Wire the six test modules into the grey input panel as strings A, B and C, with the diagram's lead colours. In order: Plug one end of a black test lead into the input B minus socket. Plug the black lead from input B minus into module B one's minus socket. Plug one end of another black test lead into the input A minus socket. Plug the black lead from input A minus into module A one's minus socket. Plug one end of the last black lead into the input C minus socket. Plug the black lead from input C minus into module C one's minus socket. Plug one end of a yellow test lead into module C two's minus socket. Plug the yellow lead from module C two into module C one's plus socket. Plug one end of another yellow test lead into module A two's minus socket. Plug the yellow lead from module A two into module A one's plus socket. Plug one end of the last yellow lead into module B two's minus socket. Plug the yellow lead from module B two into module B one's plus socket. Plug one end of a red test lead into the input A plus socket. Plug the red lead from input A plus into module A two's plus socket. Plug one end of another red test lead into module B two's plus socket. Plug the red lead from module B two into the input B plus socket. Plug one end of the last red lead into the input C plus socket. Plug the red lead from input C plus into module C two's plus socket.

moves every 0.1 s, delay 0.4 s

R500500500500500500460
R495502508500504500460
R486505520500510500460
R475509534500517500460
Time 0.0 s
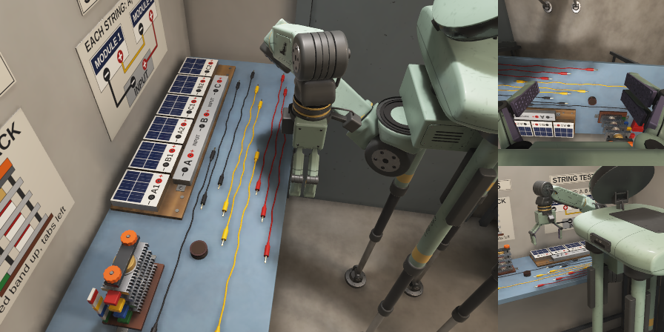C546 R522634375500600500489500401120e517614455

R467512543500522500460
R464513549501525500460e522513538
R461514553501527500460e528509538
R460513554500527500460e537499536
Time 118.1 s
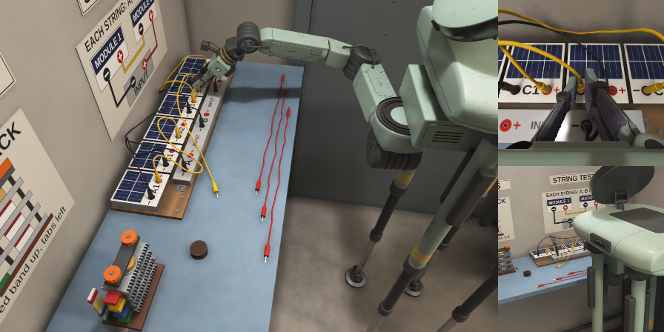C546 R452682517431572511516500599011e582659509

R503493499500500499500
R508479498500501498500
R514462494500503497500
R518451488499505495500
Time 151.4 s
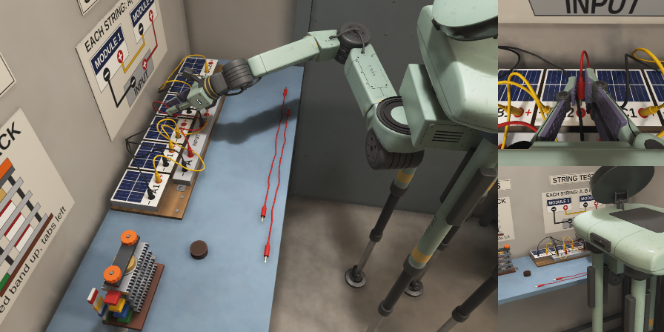C546 R439676474419557513516500599011e569640505

R500506500
R500505500500501499500
R501503500500500498500
R502502499499500496500
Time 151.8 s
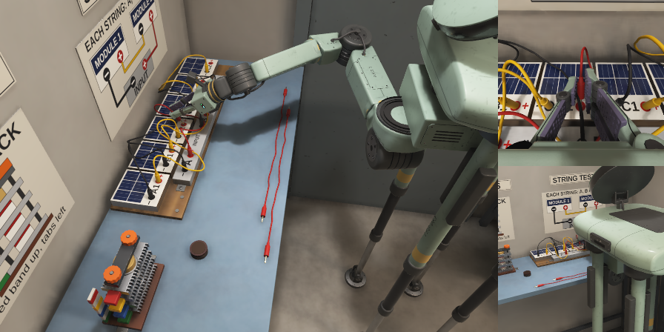C546 R440679474419557513516500599011e571643506

R504501499498500495500
R506500499499500493500e499485496
R507500499499500493500e498484495
R506501498499500493490
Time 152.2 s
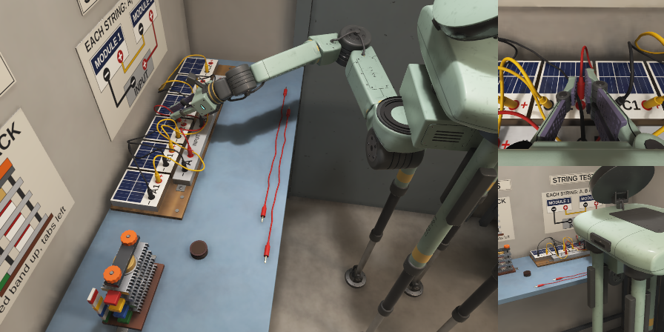C546 R440680474419558514516500599011e571643506

R506501498498500493500
R506501498498500492500
R505502499498500493500
R504502498499500495500
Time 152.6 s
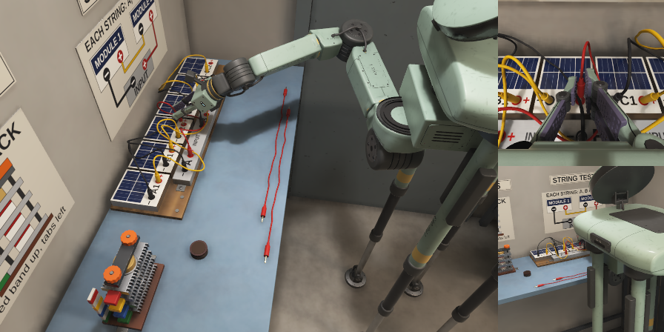C546 R442679474424564513517500599012e571638504

hold
R502501499
hold
hold
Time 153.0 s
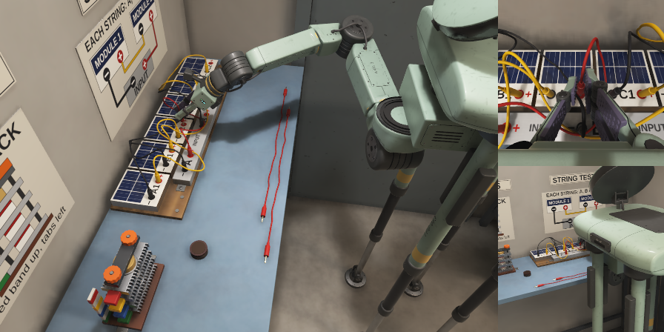C546 R444679474430570512517500599011e570634503

R500502500
R499502500
R499504500
R499506500500500500500
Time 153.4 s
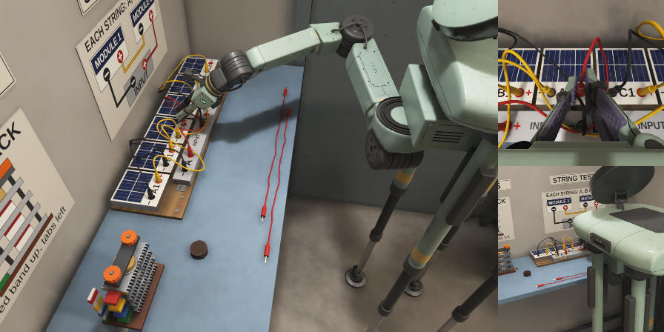C546 R445679473431571512517500599011e570634503

R499509500
R499511500
R499510500
hold
hold
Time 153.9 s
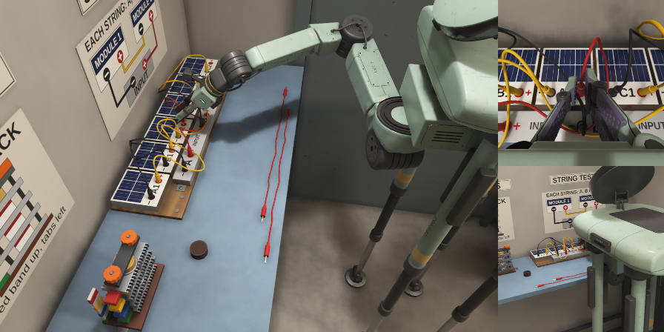C546 R444679473431571512517500599011e569634503

R499510500
R499512501
R499515501
R499517501
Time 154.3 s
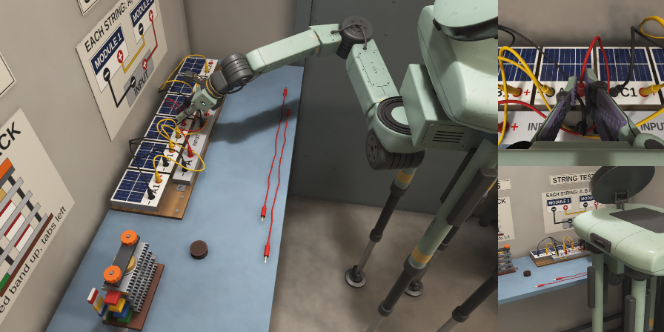C546 R444680473430571512517500599011e569635503

R499518501
R498518501
R498515501
hold
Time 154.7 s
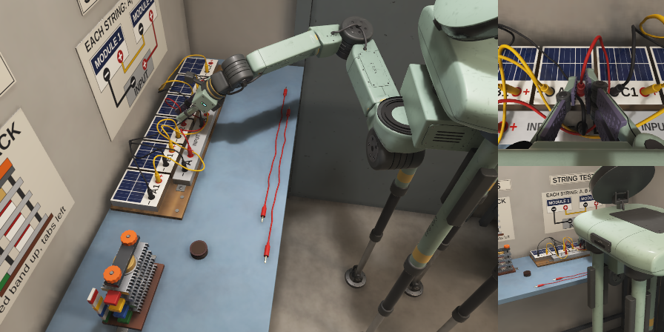C546 R445681473430570512517500599011e570636504

R498510501
R498506501
R498503501
R498501501
R499500501
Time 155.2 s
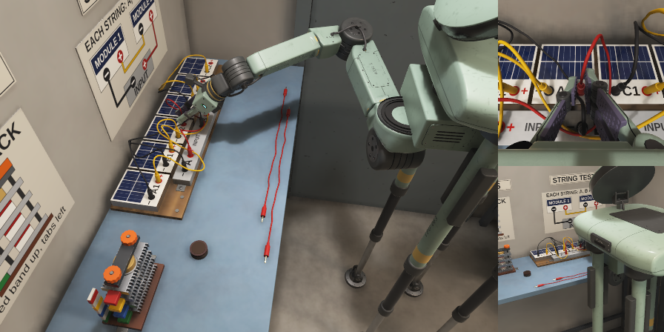C546 R445682473430570512517500599011e569636504

hold
hold
R499500501500500500510
R499500501500500500509
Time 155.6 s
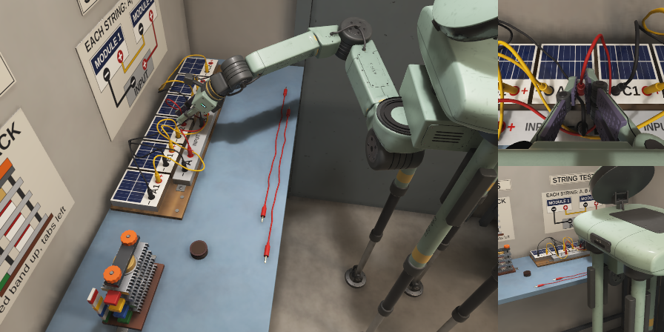C546 R445682473431571512517500599011e569636504

hold
hold
R502493499500499500500
R507479498500498499500
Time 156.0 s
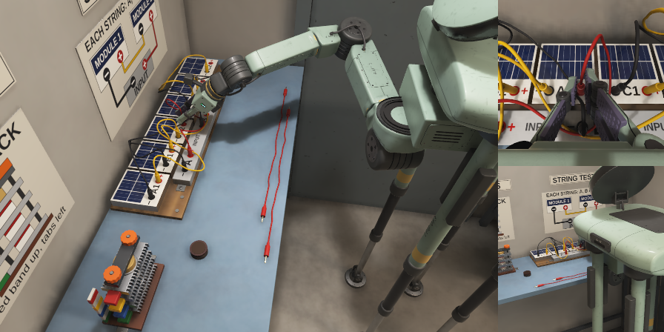C546 R444682473431571512517500599013e569636503

R516462499499496497500
R524450500499493494500e520486498
R533449507499489492500e523502503
R542455514500484490500e526507504
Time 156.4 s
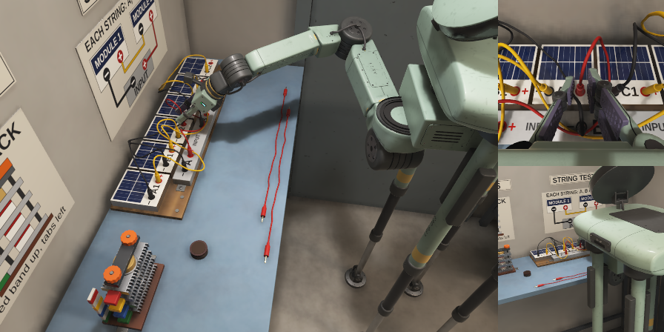C546 R445681474431571511516500599020e569635503

R550467523500480488500e529512505
R556479530501476487500e528512504
R556493534501475487500
R557500538503474486500
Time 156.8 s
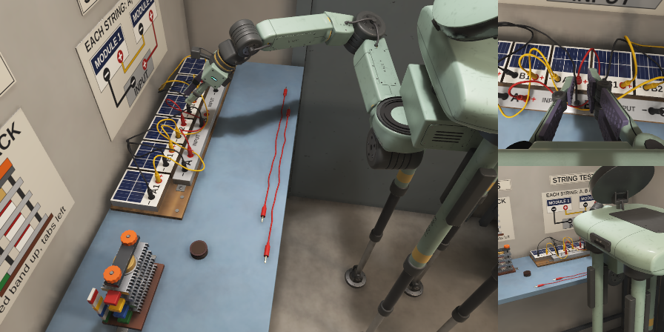C546 R456662475436577503505500600020e577631503

R558505539504474486500e521504499
R557506539505474487500e519500498
R558507539506474488500
R558507540508474488500e517495496
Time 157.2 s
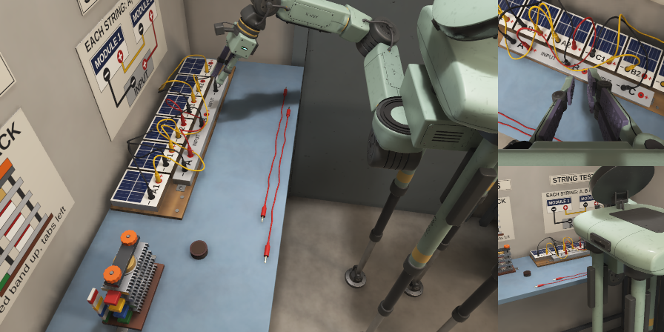C546 R480654490455588485468499595020e590638505

R555512539509473488500e522482490
R554518538510471489500e523484490
R548528533511470490500e523489491
R538538527511471492500e521502495
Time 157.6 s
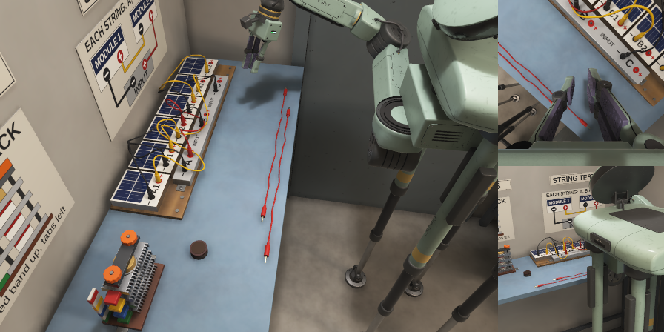C546 R500656503473594480440499580020e597638505

R527544520511472494500e517510498
R516544512509477496500e514508498
R509539507507482497500e512501496
R504530503505487498500
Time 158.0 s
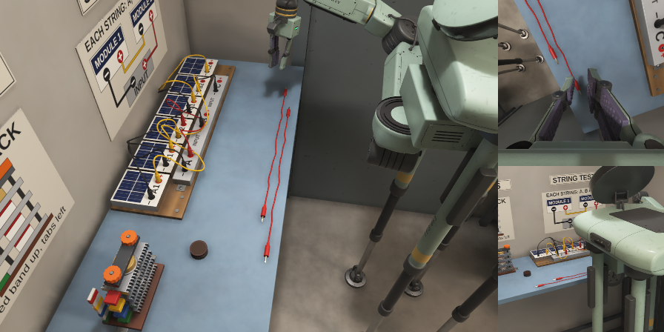C546 R520665518492599488413499550020e606634502

R501519501503491499500
R500509500
hold
R500500500
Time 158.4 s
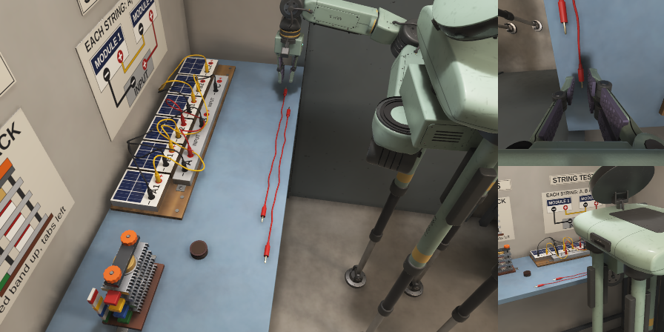C546 R526682523500600498402500522020e612636501

hold
R499503499
R499510496
R499517495
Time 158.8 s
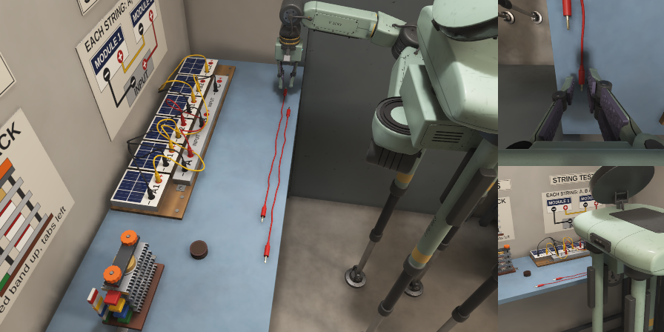C546 R527685523500600500401500516020e613637501

R499519496
R499517497
R499513498
R500509499
hold
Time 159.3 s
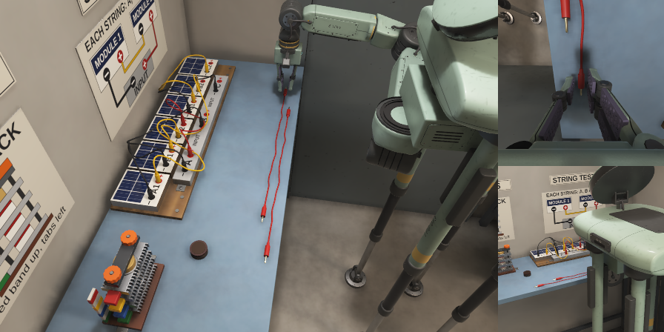C546 R526689522500600500401500516020e613639501

R500500500500500500488
hold
hold
hold
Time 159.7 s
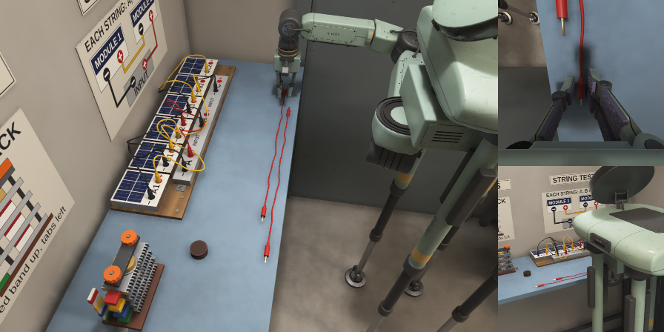C546 R526694521500600500401500516020e614642502

hold
hold
R498492500499503501500
R495477501497508501500
